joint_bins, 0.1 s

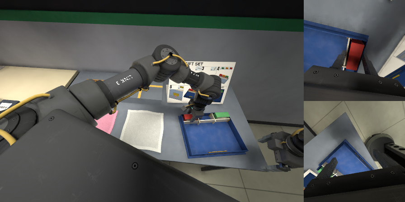R joints 105 58 -118 127 -73 -3 66, 400 -375 165, 0 0 -100, -100 0 0, 110. L joints 87 -15 -120 64 -63 10 -69, 514 -59 61, 0 1 -100, 88 48 0, 50. Torso joints 793. Base. Head 25 54. Camera 116 30 679, 53 25 -81, 42 -91 0

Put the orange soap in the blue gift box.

128 128 128 128 128 128 128 255 132 130 131 133 126 128 131 116 128 128 128 128 128 128
